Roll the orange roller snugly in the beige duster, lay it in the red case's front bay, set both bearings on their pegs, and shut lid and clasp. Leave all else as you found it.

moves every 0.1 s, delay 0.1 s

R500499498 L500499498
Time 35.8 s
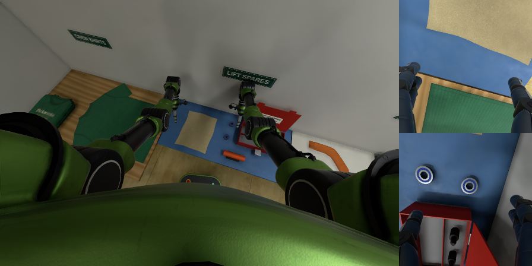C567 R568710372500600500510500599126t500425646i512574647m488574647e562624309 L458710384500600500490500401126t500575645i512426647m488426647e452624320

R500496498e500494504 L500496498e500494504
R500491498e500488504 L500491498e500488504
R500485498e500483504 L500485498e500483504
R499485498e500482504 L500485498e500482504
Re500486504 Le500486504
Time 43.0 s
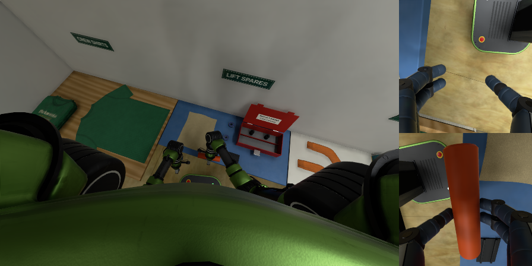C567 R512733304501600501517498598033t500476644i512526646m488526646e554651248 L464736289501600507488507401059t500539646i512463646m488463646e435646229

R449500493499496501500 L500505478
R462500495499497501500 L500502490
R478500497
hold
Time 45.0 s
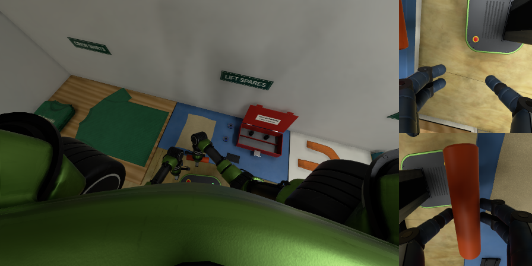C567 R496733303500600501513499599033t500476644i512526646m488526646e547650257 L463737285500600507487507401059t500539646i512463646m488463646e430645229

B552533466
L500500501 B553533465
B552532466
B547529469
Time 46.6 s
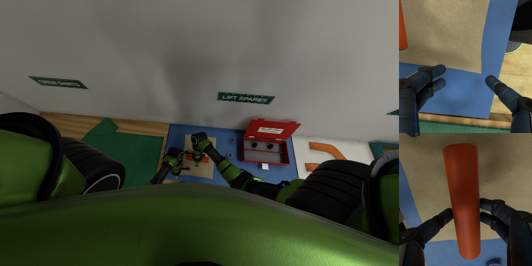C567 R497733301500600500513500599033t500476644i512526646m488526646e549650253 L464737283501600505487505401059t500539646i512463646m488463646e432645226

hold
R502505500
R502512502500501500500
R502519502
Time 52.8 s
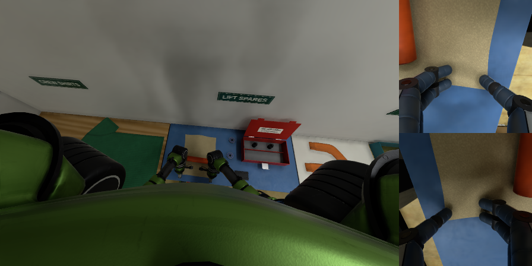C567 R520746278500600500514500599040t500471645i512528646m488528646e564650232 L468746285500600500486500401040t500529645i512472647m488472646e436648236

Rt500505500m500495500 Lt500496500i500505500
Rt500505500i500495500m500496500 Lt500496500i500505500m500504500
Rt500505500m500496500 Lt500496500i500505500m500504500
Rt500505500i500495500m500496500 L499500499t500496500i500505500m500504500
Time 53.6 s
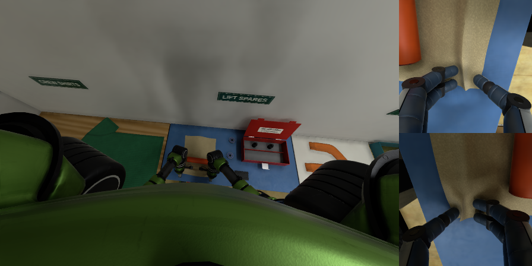C567 R520746278500600500514500599017t500484645i512518646m488518646e564650232 L468746285500600500486500401020t500519645i512482647m488482646e436648236

Rt500505500i500495500m500496500 Lt500496500i500505500m500504500
Rt500505500i500495500m500496500 Lt500496500i500505500m500504500
Rt500505500i500495500m500496500 Lt500496500i500505500m500504500
Rt500505500i500495500m500496500 Lt500496500i500505500m500504500
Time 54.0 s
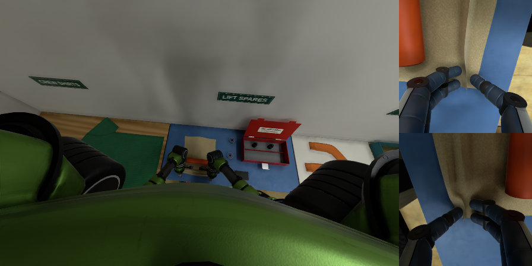C567 R520746278500600500514500599007t500489645i512513647m488513646e564650232 L468746285500600500486500401010t500514645i512487647m488487646e436648236

Rt500505500i500495500m500496500 Lt500496500i500505500m500504500
Rt500505500i500495500m500496500 Lt500496500i500505500m500505500
Rt500505500i500495500m500496500 L500500500t500495500i500506500m500505500
Rt500506499i500494499m500495500 Lt500495500i500506500m500505500
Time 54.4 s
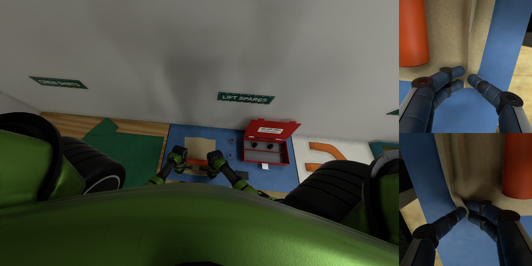C567 R520746278500600500514500599000t500493646i512510647m488510647e564650232 L468746285500600500486500401003t500511646i512491647m488491647e436648236

Rt500502499i500493499m500495500 L500501499t500494500i500507499m500505500
Ri500493499m500493499 Lt500499500i500507499m500506500
R500501499i500494499m500499499 Li500503499m500507499
Rt500506498i500497498m500496498 L500501499t500494498i500506498m500505498
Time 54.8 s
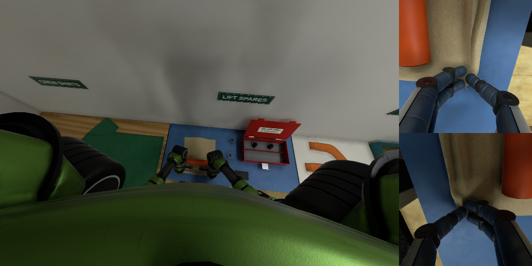C567 R520746278500600500514500599000t500493646i512505647m488507647e564650232 L468746285500600500486500401000t500510647i512494648m488494648e435648236

Rt500511496i500494497m500493497 Lt500488495i500509496m500507496
Rt500515493i500490495m500489495 Lt500484493i500512494m500510495
Rt500515492i500489495m500488495 Lt500484492i500513493m500511494
R501501500 Li500513494
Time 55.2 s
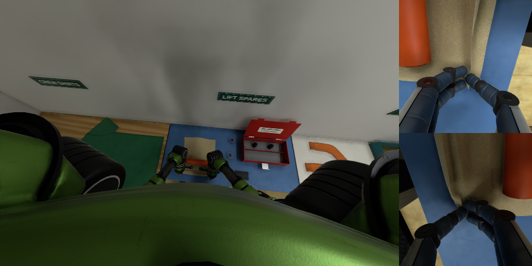C567 R519746278500600500514500599000t500494646i512506647m488508647e564650232 L468746285500600500486500401000t500508646i512494648m488495647e435648236

Lt500485493
L499500500m500511495
hold
hold
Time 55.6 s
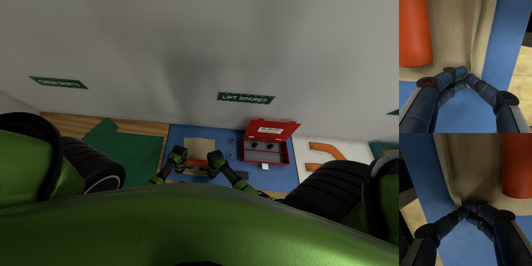C567 R520746278500600500514500599000t500495646i512506647m488507647e564650232 L468746285500600500486500401000t500508646i512495647m488495647e436648236

R501490504 L501489504
R502479509 L502479509501500500500
R502472516 L503472517
R503472522 L503472523502500500500
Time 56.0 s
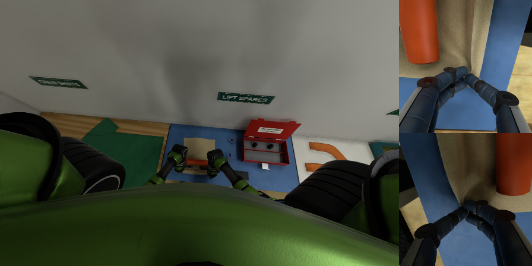C567 R520741280500600500514500599000t500495646i512506647m488506647e564650231 L468741288500600500486500401000t500508646i512496647m488495647e435648235

R504477530 L504478530504500500500
R505483537 L505484536505500499500
R506490540 L506490540506500499500
R506495542 L506494541505500500500
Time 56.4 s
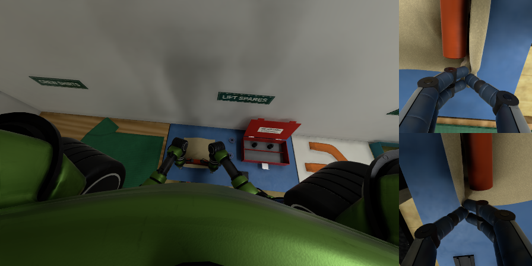C567 R521735292500600500514500599000t500495645i512506647m488506647e560650236 L470735299501600505486505401000t500508646i512496647m488495647e438649239

R506498541 L506497540504500500500
R506500538 L505500538
R505504535 L505504535
R505509531 L504508532499500501500
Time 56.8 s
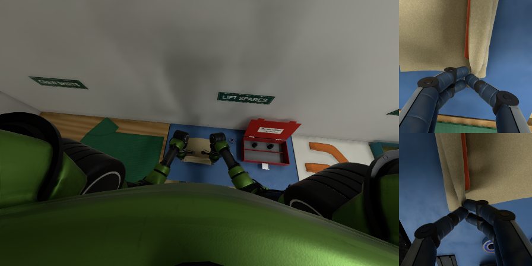C567 R523735304500600500514500599000t500495645i512506647m488506647e555651246 L472734312501600508486508401000t500508646i512496647m488495647e443651248

R504513526 L504513527497500501500
R504516522 L503515523496500501500
R503518518 L503518519495500501500
R502517516 L502517516495500500500
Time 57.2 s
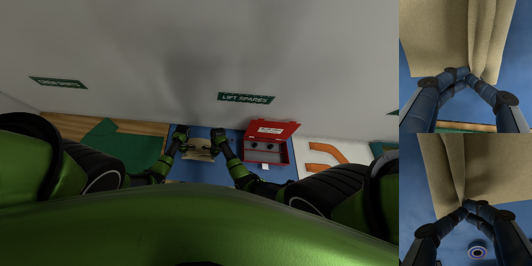C567 R525739312500600500514500599000t500495645i512506647m488506647e553650252 L473739319500600505486505401000t500508646i512496647m488495647e446651257

R502512510 L502513510496500500500
R501506505 L501506505
hold
hold
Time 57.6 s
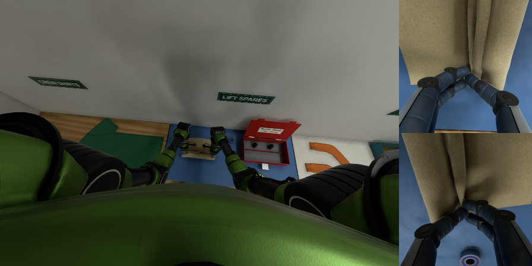C567 R525743315500600500514500599000t500495645i512506647m488506647e551650258 L473743323500600500486500401000t500508646i512496647m488495647e450650266

hold
hold
hold
Rt500514493i500489495
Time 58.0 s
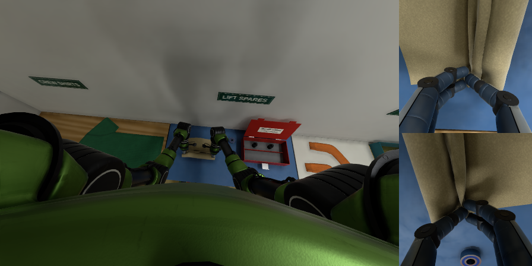C567 R525743315500600500514500599000t500495645i512506647m488506647e551650259 L473743323500600500486500401000t500508646i512496647m488495647e450650266

Rt500510495i500493496m500494497 L500500499t500490495i500507496m500507496
Rt500497498i500503498m500503499 Lt500501498i500496499m500497499
Rt500486500i500512500m500512500 Lt500512500i500486500m500487500
Rt500483500i500515500m500514500 Lt500515500i500483500m500485500
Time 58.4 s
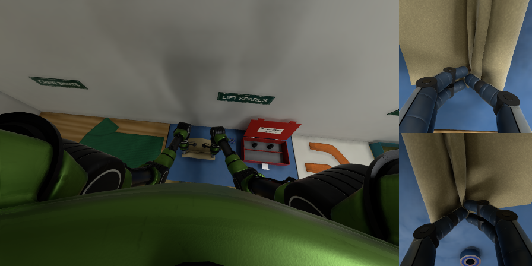C567 R525743315500600500514500599000t500494644i512508646m488508646e551650258 L473743323500600500486500401000t500508645i512494646m488493646e450650266

R500500499t500486501m500512501
Rt500494500i500506500m500506500 Li500493500
Rm500502500 Li500498500
hold
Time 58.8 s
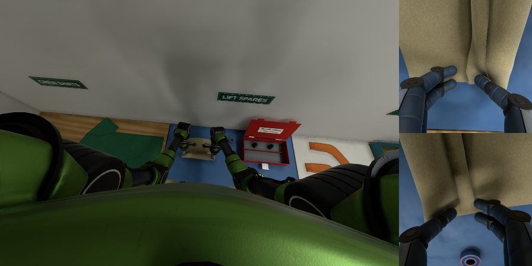C567 R525743315500600500514500599026t500478645i512521646m488521646e551650258 L473743323500600500486500401026t500522645i512479647m488479646e450650266

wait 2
R500495499504501501500 L500495499503499498500
R500488499509502502500 L500488499508498496500
R499481498516503503500 L500481498514497493500
R497476496520504504500 L502476496518496490500
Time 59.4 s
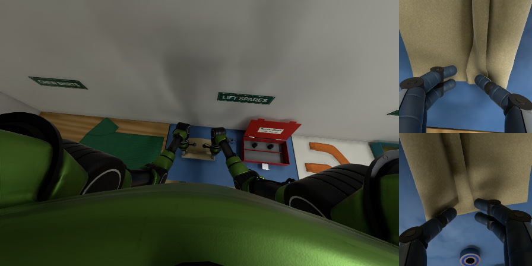C567 R525740315498600508516492598026t500478645i512521646m488521646e553650251 L473740323504600507488508401026t500522645i512479647m488479646e447651260

R496477494523505505500 L503477493521495489500
R494481494524505505500 L505481492522495488500
R494487494524505505500 L505487492522495489500
R493491494524505505500 L505491493522495488500
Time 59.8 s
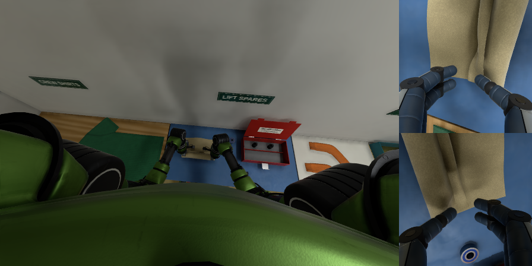C567 R523734315495595531521471593026t500478645i512521646m488521646e557651239 L475734322514595528495529405026t500523645i512479647m488479646e443650247

R493494494524505506500 L505494492522495488500
R492495493524505506500 L505495491522495488500
R492496492524505506500 L505496490522495488500
R491497491524505506500 L506497490522495488500
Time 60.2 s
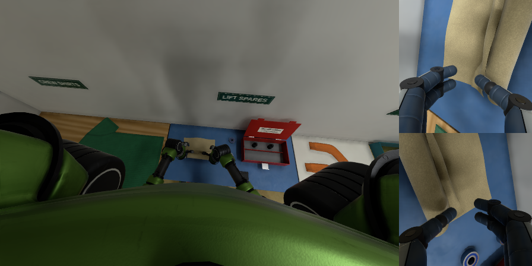C567 R521732314492583555529449581026t500478645i512521646m488521646e564649225 L477731320523583551505552415026t500523645i512479647m488479646e438647231

R491498491525505505500 L507498489522495488500
R490498492525505505500 L508498489522495489500
R490499492524504505500 L507499489521495489500
R490499492523504505500 L507499489521495489500
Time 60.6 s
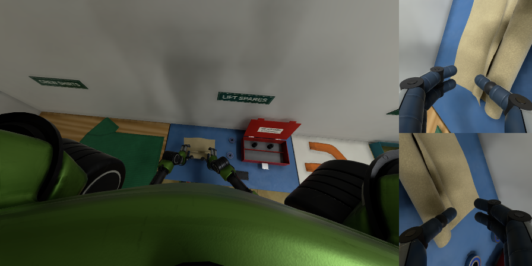C567 R517731312493561579537428559026t500478645i512521646m488521646e576645219 L480730318530561573519571433026t500523645i512479647m488479646e430642219

R491499493520503505500 L506500490518496490500
R492499494516503505500 L505500492515497492500
R494499496510501504500 L503500495509498495500
R496500498 L501500498505499497500
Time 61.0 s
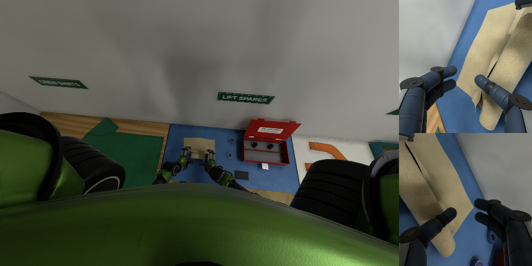C567 R515730311493544590543420542026t500478645i512521646m488521646e582644223 L481730315532544584529580447026t500523645i512479647m488479646e423640218

R498500499502500501500
L500500499
hold
hold
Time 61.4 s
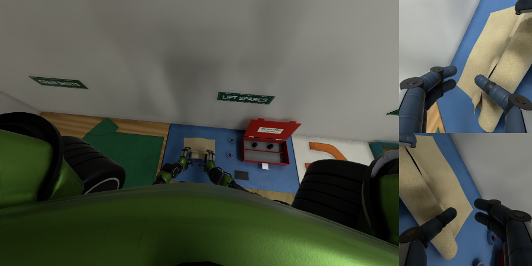C567 R514730310493542590544420541026t500478645i512521646m488521646e583644224 L481729315532542585530580449026t500523645i512479647m488479646e423640218

hold
hold
hold
L500500501
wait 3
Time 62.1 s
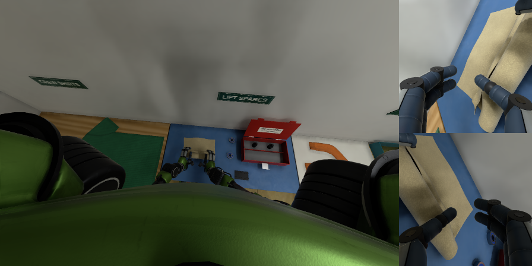C567 R514730310493542590544420541026t500478645i512521646m488521646e583644224 L481730315532542585530580449026t500523645i512479647m488479646e423640218

R500505496 L499505496
R499510492 L499510492
R499512493 L499512493
R500511499 L500511499
R502506514 L502506513
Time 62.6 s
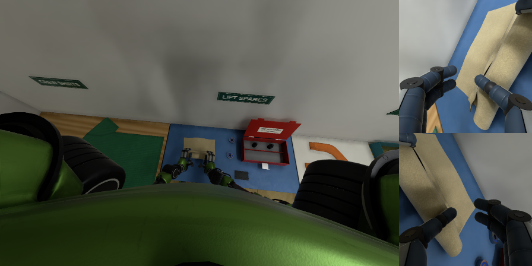C567 R514733309493542590544420541026t500478645i512521646m488521646e583645225 L481732313532542585530580449026t500523645i512479647m488479646e423640219

R504502526 L504502526
R506500536 L504500535t500501501
R506499539t500497501 L505499539t500502501
R507499541 L505499541t500503502
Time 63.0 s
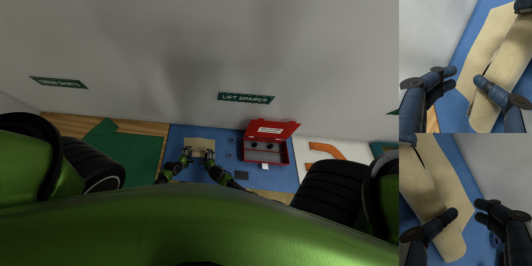C567 R515733315493542590544420541024t500480644i512521646m488521646e578646224 L482733320532542585530580449024t500520644i512479647m488479646e428643222

R507499541t500496502 L506499541
R507499541t500495502 L506499541
R507500541t500495502 L505499540t500505501
R506501539t500495501 L505500539
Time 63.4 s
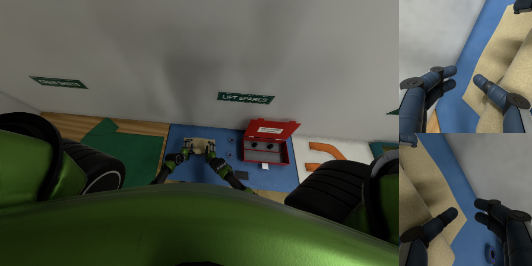C567 R517732330492543590544420541025t500479646i512521646m488521646e566648227 L484732335532542585530580448025t500521646i512479647m488479646e437647231

R506502536 L505500535
R505503525 L503494520
L501488502t500502500
L497488478
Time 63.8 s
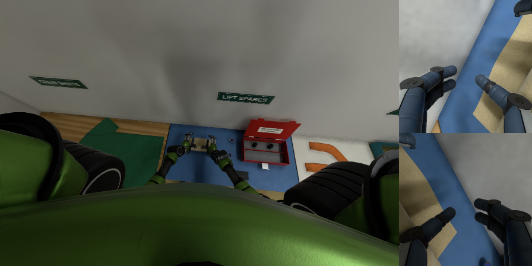C567 R519733340493543590544421542028t500476646i512521646m488521646e561650231 L485731344532543584530580448028t500524646i512479647m488479646e439649235

Rt500499499 L495492461t500498499
R500500497501500499500 L494499456
Rt500500499 L495504463
R500501498 L497511477
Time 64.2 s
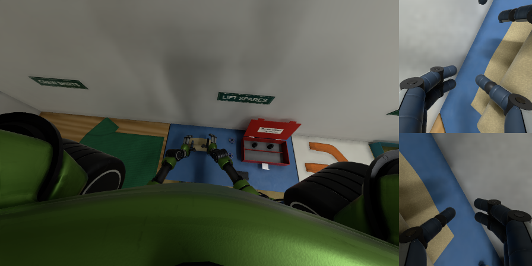C567 R519732342493543590544420541027t500477646i512521646m488521646e561650232 L484729333532543585530580448027t500523645i512479647m488479646e434645226

R500500498 L498516489
R500494495 L500513497
R499487488
R496488473
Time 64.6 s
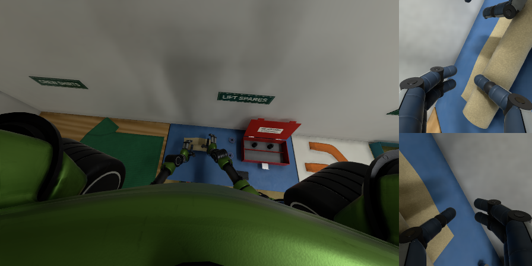C567 R519732341493543590544420541027t500477645i512521646m488521646e562650231 L484733329532542585530580449024t500520645i512479647m488479646e434645226

R494492460t500501500 L499502498
R494500456 Lt500505502
R495504463
R497511476 Lt500506502
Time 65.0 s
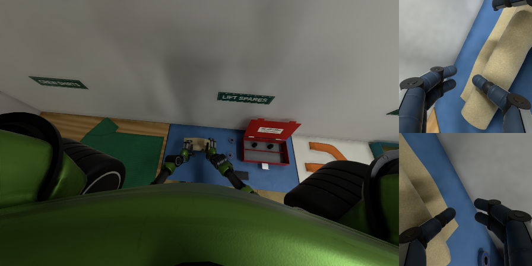C567 R517729330493543590544420541027t500477645i512521646m488521646e568648224 L483733330532542585531580449023t500519644i512479647m488479646e434645227

R498515489 Lt500506502
R499514496 Lt500507502
hold
Lt500508502
